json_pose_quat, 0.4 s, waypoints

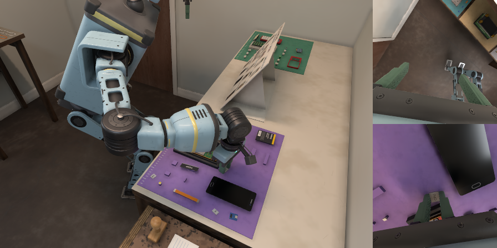R 466 -506 12, -3 3 -100, -68 -73 0, 20. L 346 429 208, 0 0 -100, 0 -100 0, 110. Base. Camera 332 -1022 689, 0 74 -68, 100 -1 0
{"right": {"position": [0.466, -0.506, 0.012], "rotation": [0.008, -0.930, 0.367, 0.022], "gripper": 0.020}, "left": {"position": [0.346, 0.429, 0.208], "rotation": [0.000, 1.000, 0.000, 0.000], "gripper": 0.110}, "base": [0.000, 0.000, 0.000]}

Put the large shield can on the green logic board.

{"right": {"position": [0.465, -0.506, 0.023], "rotation": [0.007, -0.928, 0.372, 0.023], "gripper": 0.018}, "left": {"position": [0.345, 0.429, 0.208]}}
